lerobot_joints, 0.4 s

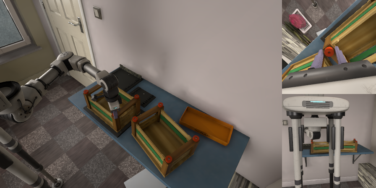R joints -24 94 81 119 82 96 113, 582 -244 162, 0 0 -100, 47 88 0, 38. Torso joints 621. Base. Camera 243 -721 873, 54 46 -70, 65 -76 1
{"j1.pos": -24.3, "j2.pos": 93.8, "j3.pos": 81.2, "j4.pos": 119.0, "j5.pos": 82.4, "j6.pos": 95.7, "j7.pos": 112.5, "grip.pos": 35, "t1.pos": 620.7, "forward.pos": 0.0, "left.pos": 0.0, "turn_left.pos": 0.0}

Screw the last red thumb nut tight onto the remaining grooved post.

{"j1.pos": -24.6, "j2.pos": 96.2, "j3.pos": 82.7, "j4.pos": 119.0, "j5.pos": 81.0, "j6.pos": 93.3, "j7.pos": 59.0, "grip.pos": 35, "t1.pos": 620.7, "forward.pos": 0.0, "left.pos": 0.0, "turn_left.pos": 0.0}
